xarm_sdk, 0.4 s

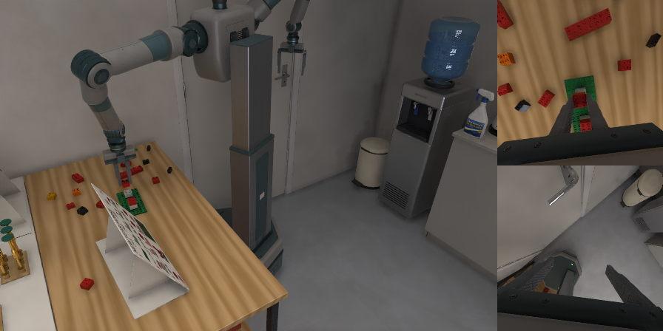R -44 -537 326, 0 0 -100, -95 -31 0, 128. L 191 557 87, 1 0 -100, -50 -87 -1, 30. Base. Camera -1020 1406 1030, 46 -71 -53, -84 -55 0
right.set_servo_cartesian([-43.6, -537.5, 326.2, -179.7, 0.0, -72.1])
right.set_gripper_position(850)
left.set_servo_cartesian([191.3, 557.5, 86.7, -179.7, -0.2, -30.0])
left.set_gripper_position(202)
base.move(0.0, 0.0, 0.0)

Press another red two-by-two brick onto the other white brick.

right.set_servo_cartesian([-43.4, -537.4, 326.2, -179.8, 0.0, -72.1])
left.set_servo_cartesian([187.8, 556.7, 80.0, -179.7, 0.0, -29.7])
left.set_gripper_position(136)
base.move(0.1, 0.0, 0.0)
